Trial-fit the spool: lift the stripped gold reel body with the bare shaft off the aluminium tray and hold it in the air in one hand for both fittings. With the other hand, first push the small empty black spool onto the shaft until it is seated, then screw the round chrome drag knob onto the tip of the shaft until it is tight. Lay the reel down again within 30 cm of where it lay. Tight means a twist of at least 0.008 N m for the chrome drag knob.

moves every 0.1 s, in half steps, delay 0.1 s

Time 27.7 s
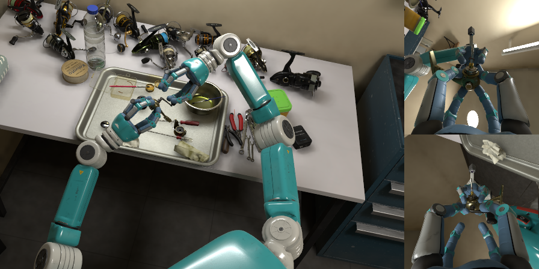C550 R506719468428540444563506423048t500469623i530500623m500530623r470500623e585740455 L495725458572457555437493578028t500523623i526500623m500481622r484500621e445776364

R504518548483530459500 L465514461516478531500i474501487m504517491r512501494
R489526537478538448500 L473508464521474542500t501481490i473501486m504517491r512501494
R480528529478546446500 L480504466524472550500i473501486m504517491r512501494
R478528524480550448500 L484502469524472554500t501481490i473501486m504517491r512501494
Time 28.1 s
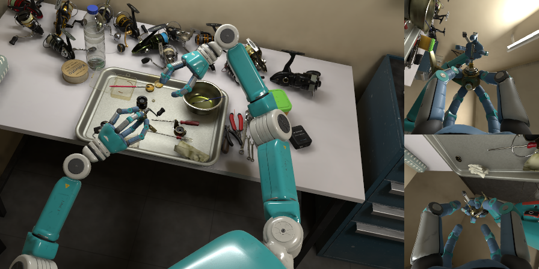C550 R505724478431557454540476411055t500466623i535500623m500534623r466500623e580733454 L488729450572469563430466563028t500523623i526500623m500481622r484500621e431778356

R478526520480552450500 L488498469524476554500i473501486m504517491r512501494
R480524521482556452500e477472490 L490496469522480554500i473501486m504517491r511501494e463460481
R481524519485560457500e479474490 L492496471522482556500i473501486m504517491r511501494e445398464
R481522519487564459500e475480490 L494498473522482558500i473501486m504517491r511501494e437344455
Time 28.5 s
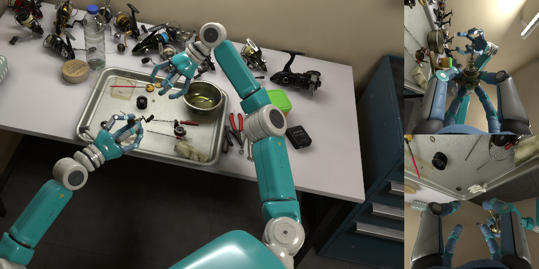C550 R501731484441576471489457410055t500466623i535500623m500534623r466500623e574726452 L486730444569487571443430543028t500523623i526500623m500481622r484500620e417767348

R483520517489562463500e471482490 L488494473522484558500t501480490i471501485m504518490r513501494e463348457
R483522519490562469500 L494496473518490556500t501481490i473501486m504517491r511501495
R483520519494562471500 L496494476516492553500t501481490i472501486m504517491r511501495
R481524519496566474500 L496498476516494555500t501481490i473501486m505517491r511501495e494458477
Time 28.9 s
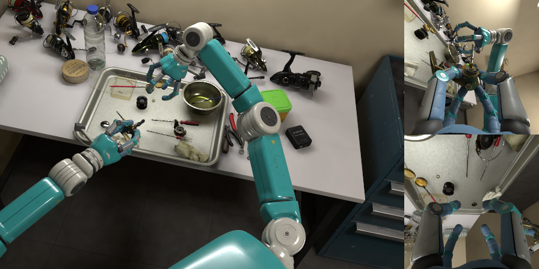C550 R497737489454588490439460432055t500466623i535500623m500534623r466500623e568722449 L483730439563505578475407526028t500523623i526500623m500481622r484500620e408736339

R479528518498570476500 L492496473517496561500t501481490i473501485m505517491r511501495e498444476
R481530519500572478500 L496494472517500563500t501481490i472501485m505517491r511501495e504434474
R478532520504572480500 L496496472515502563500t501481490i472501485m505517491r511501495e508434475
R478540522507570484500 L494496471513504563500t501481490i473501486m505517492r511501495
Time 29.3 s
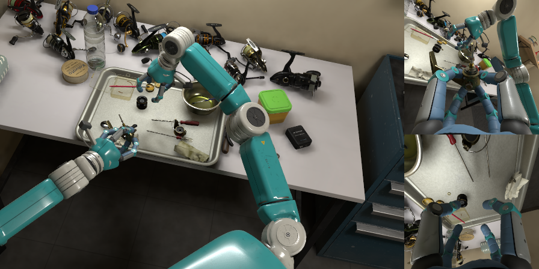C550 R492744494471595508407474475055t500466623i535500623m500534623r466500623e560721447 L482730433554523581520403514028t500523623i526500623m500481622r484500621e408725334

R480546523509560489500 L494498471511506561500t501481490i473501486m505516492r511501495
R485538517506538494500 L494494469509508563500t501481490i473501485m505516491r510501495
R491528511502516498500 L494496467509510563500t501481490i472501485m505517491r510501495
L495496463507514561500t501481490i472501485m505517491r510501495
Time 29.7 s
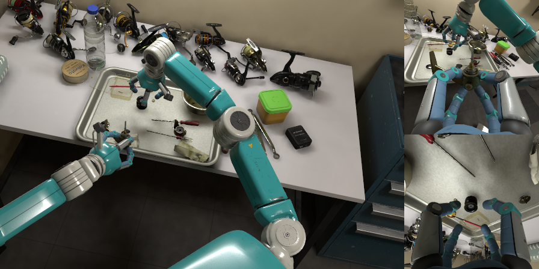C550 R488754498484596521402481510055t500466623i535500623m500534623r466500623e551724444 L480731427543540581563423505028t500523623i526500623m500481622r484500621e410713328

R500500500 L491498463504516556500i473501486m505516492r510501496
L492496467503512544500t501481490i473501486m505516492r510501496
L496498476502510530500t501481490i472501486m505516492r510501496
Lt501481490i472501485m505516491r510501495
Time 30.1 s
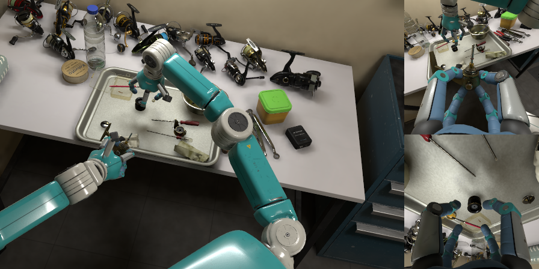C550 R488755499484597521402482510055t500466623i535500623m500534623r466500623e550725444 L478731420533553578587452495028t500523623i526500623m500481622r484500621e412706324

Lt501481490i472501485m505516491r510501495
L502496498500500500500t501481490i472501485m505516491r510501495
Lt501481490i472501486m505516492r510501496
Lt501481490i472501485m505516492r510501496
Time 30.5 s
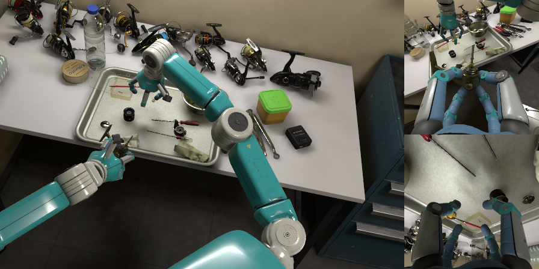C550 R488755499484597521402482510055t500466623i535500623m500534623r466500623e550725444 L478731419533554578589455494028t500523623i526500623m500481621r484500621e412706323

Lt501481490i472501485m505516492r510501496
Lt501481490i472501485m505516492r510501496
R493498491t500503499i496500499m500496499r504500499 Lt501481490i472501485m505516492r510501495
R476500478t500507498i491500498m500491498r509500498 Lt501481490i472501485m505516492r510501495
R459506465498496498500t500502500i497500500m500497500r503500500 Lt501480490i472501485m505516492r510501496
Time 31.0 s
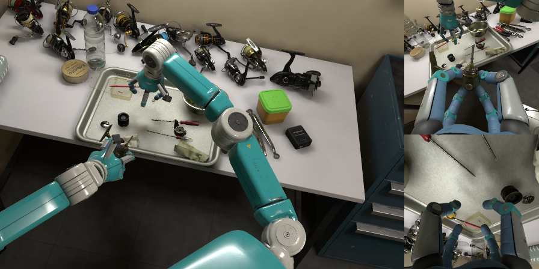C550 R487755498484597521402482510055t500466623i534500623m500534623r466500623e550725444 L478731419533554578589455494028t500523623i526500623m500481621r484500621e412706323

R445512456492488493500t500498501i502500501m500502501r498500501 Lt501480490i472501485m505516492r510501496
R453526462491486491500 Lt501480490i472501485m505516492r509501496
R471544480492488493500 Lt501480490i472501485m506516492r510501496
R492548495496492496500i501500500 Lt501480490i472501485m506516492r510501496
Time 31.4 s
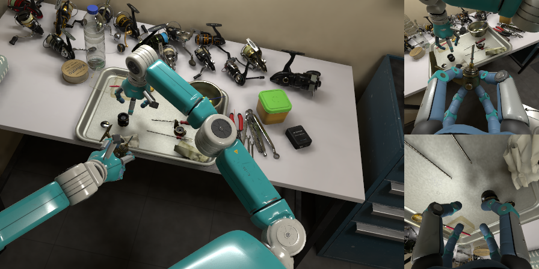C550 R477759490487598516401486504051t500467623i532500623m500532623r468500623e537726436 L478731419533554578589455494028t500523623i526500623m500481621r484500621e412706323

R496538500498496498500 Lt501480490i472501485m506516492r510501496
R500534506 Lt501480490i472501485m506516492r510501496
R499530510i508500505 Lt501480490i472501485m506516492r510501496
Ri511500507 L500498504t501480490i472501485m506516492r509501496
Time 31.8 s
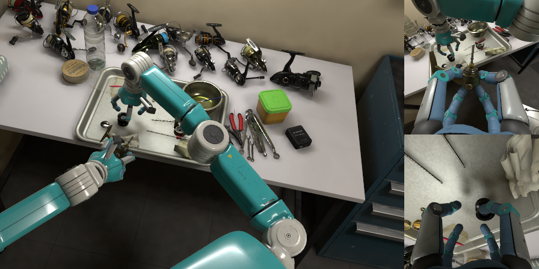C550 R476764488488598512401487500053t500467623i526500617m500533623r467500623e534729434 L478731418533554578589455494028t500523623i526500623m500481621r484500621e412705323

Ri513500509 Lt501480490i472501485m506516492r509501496
Ri514500509 Lt501480490i472501485m506516492r509501496
R501516510i517500510 Lt501480490i472501485m506516492r509501496
R506502506i519500509 Lt501480490i471501485m506516493r509501496
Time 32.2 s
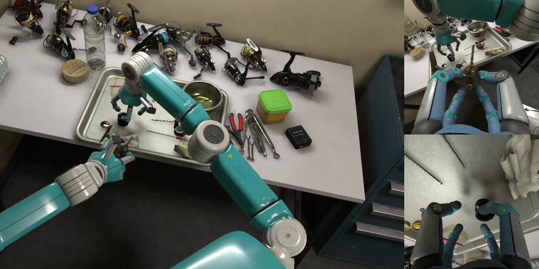C550 R476764488487599512401487500053t500467623i525500618m500533623r467500623e534729434 L478731418533554578589455494028t500523623i526500623m500481621r483500621e412706323

R508488505i521500508 Lt501480490i471501485m506516493r509501496
R506478498i521500506 Lt501480490i471501485m506516492r509501496
R495476488502498500500 Lt501480490i471501485m506516492r509501496
R482480475500496498500i503500500 Lt501480490i471501485m506516492r509501496
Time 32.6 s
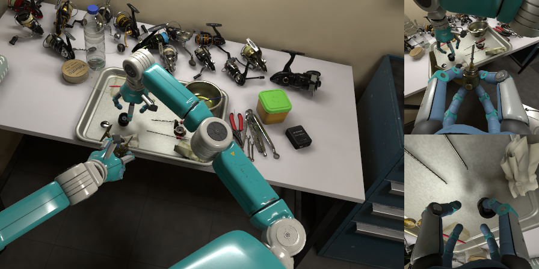C550 R477761488488599512401488501053t500467623i540500627m500533623r467500623e536727436 L478731419533554578589455494028t500523623i526500623m500481622r483500621e412706323

R476492470500494498500i491500497 Lt501480490i471501485m506516492r509501496
R478504478i488500496 Lt501480490i471501485m506516492r509501496
R486518493i491500496 Lt501480490i471501484m506516492r509501496
R490528497i495500498 Lt501480490i471501484m506516492r509501496
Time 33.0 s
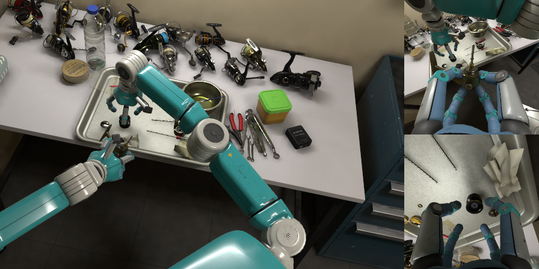C550 R473760483489599511401489498053t500467623i538500625m500533623r467500623e533727433 L478731419533554578589455494028t500523623i526500623m500481622r483500621e412705323

R496530500 Lt501480490i471501484m506516492r509501496
R500528502 Li471501484m506516491r509501496
R500516500 Li471501484m506516491r509501496
R500506500 Lt501480490i471501484m506516492r509501496
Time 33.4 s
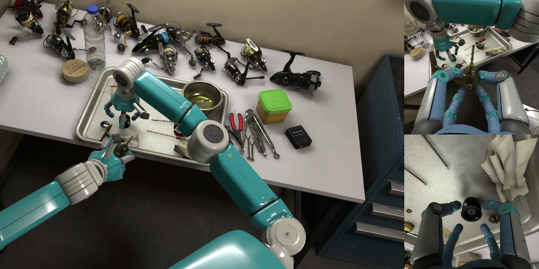C550 R471766483489599512401489498053t500467623i534500623m500533623r467500623e534730435 L478731419533554578589455494028t500523623i526500623m500481622r483500621e412705323

Lt501480490i471501484m506516492r509501496
Lt501480489i471501484m506516492r509501496
Lt501480489i471501484m506516492r509501496
R504498496496498496500t500509500i491500500m500492500r509500500 Lt501480489i471501484m506516492r509501496
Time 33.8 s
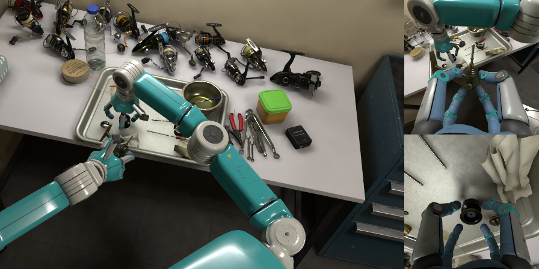C550 R471768483489599512401489498053t500467623i533500623m500533623r467500623e534731435 L478731419533554578589455494028t500523623i525500623m500481622r483500621e412705323

R509498491493496491500t500513500i488500500m500488500r512500500e459494461 Lt501480490i472501485m506516492r508501496
R509496485492498493500t500513500i487500500m500488500r512500500e467496465 Lt501480490i472501485m506516492r508501496
Rt500504499i493500499m500493499r507500499e483498485 Lt501480489i471501484m506516492r508501496
R502498496t500510496i486500495m500486495r514500495 Lt501480490i471501484m507516492r508501497
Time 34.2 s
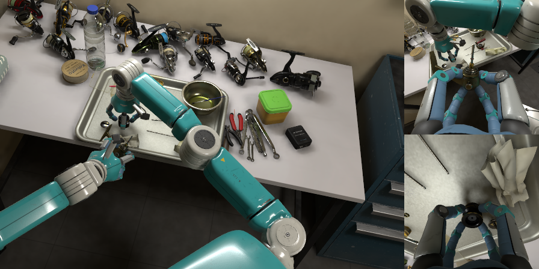C550 R472768482492599507400493497033t500478624i524500624m500524623r476500623e528730429 L478731419533554578589455494028t500523623i526500623m500481622r483500621e412705323

Rt500518491i475500487m500476487r525500487 Lt501480490i471501484m507516492r508501497
Rt500514494i481500490m500482491r519500491 Lt501480490i472501485m507516492r508501497
Rm500483491r518500490 Lt501481490i472501485m507516492r508501497
R502490498t500511494i482500491m500481490r520500489e509498509 Lt501480490i471501485m507516492r508501497
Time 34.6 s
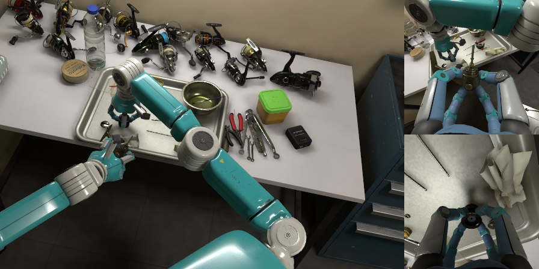C550 R473767481493599507400493497022t500483622i518500622m500519622r481500622e527730428 L478731419533554578589455494028t500523623i525500623m500481622r483500621e412705323

R507470492t500512494i481500490m500480489r521500488e524488522 Lt501480489i471501484m507516492r508501496
R513442483500498502500t500513493i480500489m500479488r522500487e546470532 Lt501480489i471501484m507516492r508501496
R520414471498498504500t500514493i479500488m500478487r523500486e556456532 Lt501480490i472501485m507516492r508501497e502494498
R525396460491496509500t500515492i478500487m500477486r524500485e560452527 Lt501480490i472501485m507516492r508501497
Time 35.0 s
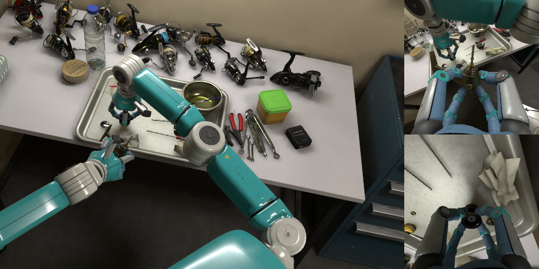C550 R474761480493600506400493496022t500483622i518500622m500519622r481500622e533727433 L478731419533554578589455494028t500523623i525500623m500481622r483500621e412704323

R526400448485492515500i477500487m500476486r525500485e560456525 Lt501480490i471501485m507516492r508501497e500506502
R526382442482490523500t500516491i476500485m500475484r526500483 Lt501480490i471501484m507516492r508501497
R529390438478488522500i475500484m499474483r528500482 Lt501480490i471501485m507516492r508501497
R525386438478488526500t500518489i473500482m500473482 Lt501480490i472501485m507516492r508501497
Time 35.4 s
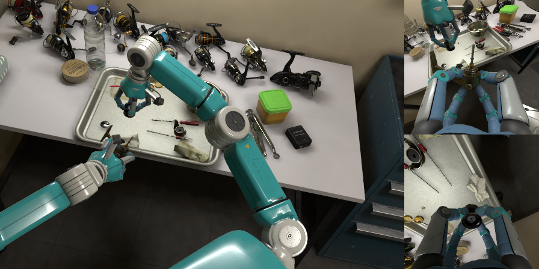C550 R480739469482598497402482492022t500483621i518500622m500519622r481500622e546716438 L478732419533554577589455494028t500523623i525500623m500481622r483500621e412705323

R527390436478488528500t500519489i472500482m500472482r529500481 Lt501480490i472501485m507516492r508501497
R527394436478488528500t500519488i471500481m500471480r530500480 Lt501480490i471501485m507516493r508501497
R527400430480488525500t500520488i471500480m500470480r531500479e542474499 Lt501480489i471501484m507516492r508501496
R528420420482490523500t500521487i470500479m500469478r532500478 Lt501480490i471501485m507516492r508501497
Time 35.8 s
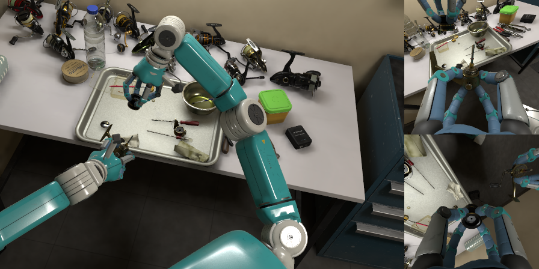C550 R485715455464591478409461488022t500484621i518500622m500519622r481500622e555710440 L478731419533554578589455494028t500523623i525500623m500481622r483500621e412704323

R529454412487494517500i469500478m500468477r532500477 Lt501480490i472501485m507516492r508501497
R524482422491496511500t500522486i468500477m500467476r533500476 Lt501480490i472501485m507516492r508501497
R516496443t500523485i467500475m500467475r534500474 Lt501480490i472501485m507516492r508501497
R509500465m500466474r535500474 Lt501480490i471501485m507516492r508501497
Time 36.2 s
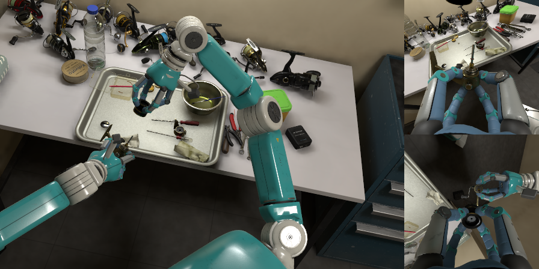C550 R491703437454583467416448487021t500484621i518500622m500518622r481500622e566709443 L478731419533554578589455494028t500523623i525500623m500481622r483500621e412705323

Lt501480490i471501485m507516492r508501497
Lt501480490i472501485m507516492r508501497
R500498498 Lt501480490i472501485m507516492r508501497
Lt501480490i472501485m507516492r508501497
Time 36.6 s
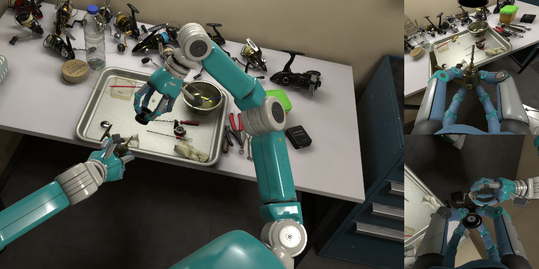C550 R492703433454582467416448488021t500484621i518500622m500518622r481500622e568710444 L478731419533554578589455494028t500523623i525500623m500481622r483500621e412705323

Lt501480490i471501485m507516492r508501497
Lt501480490i471501485m507516492r508501497
R498504494500500504500 Lt501480490i472501485m507516492r508501497
R493518483501504508500 Lt501480490i472501485m507516492r508501497
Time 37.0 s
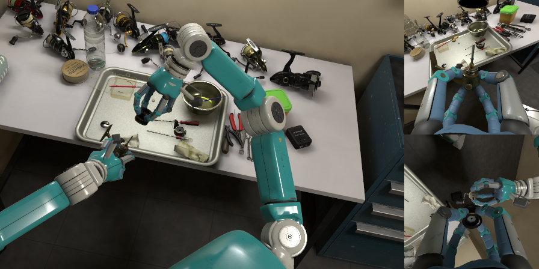C550 R492704433454582467416447487021t500484621i518500622m500519622r481500622e568710444 L478731419533554578589455494028t500523623i525500623m500481622r483500621e412705323

R490530475503506510500 Lt501480490i472501485m507516492r508501497
R486536471501504510500e523520514 Lt501480490i472501485m507516492r508501497
R486532477500502506500 Lt501480490i472501485m507516492r508501497
R489524485 Lt501480490i472501485m507516492r508501496
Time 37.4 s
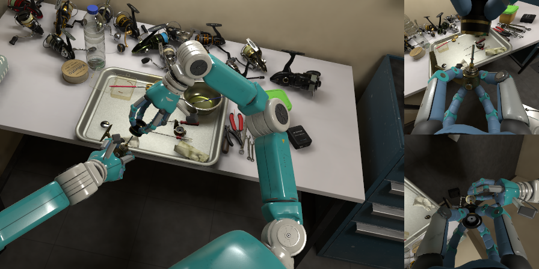C550 R489711428447579469419442490021t500485621i518500621m500519622r481500622e573715447 L478731419533554578589455494028t500523623i525500623m500481622r483500621e412705323

R493512491 Lt501480490i472501485m508516492r508501496
Lt501480490i472501485m508516492r508501497
R500498498 Lt501480490i472501485m508516492r508501497
Lt501480490i472501485m508516492r508501497
Lt501480490i472501485m508516492r508501497
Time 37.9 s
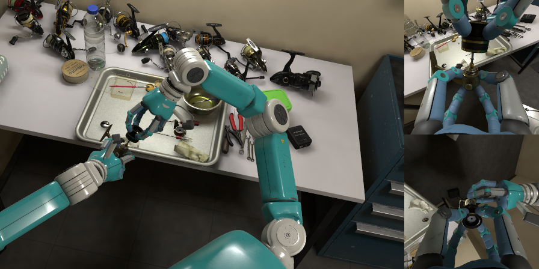C550 R488714426447579469419442490021t500485621i518500621m500519622r481500622e573716448 L478731419533554578589455494028t500523623i525500623m500481622r483500621e412705323

Lt501480490i472501485m508516492r508501497
Lt501480490i472501485m508516492r508501497
R500498500502502502500 Lt501480490i472501485m508516492r508501497
R500498500502502504500 Lt501480490i472501485m508516492r508501497
R502498500502502504500 Lt501480490i472501485m508516492r508501497
R500498498 Lt501480490i472501485m508516492r508501497
